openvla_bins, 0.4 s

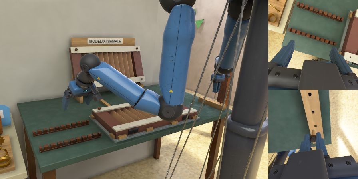R 590 8 1585, -5 95 30, 84 -12 53, 17. L -243 60 922, -39 68 63, 76 -15 63, 94. Base. Camera 558, 5 -95 -30

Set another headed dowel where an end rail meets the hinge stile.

76 128 86 128 128 128 1 128 128 128 128 128 128 255 128 128 128
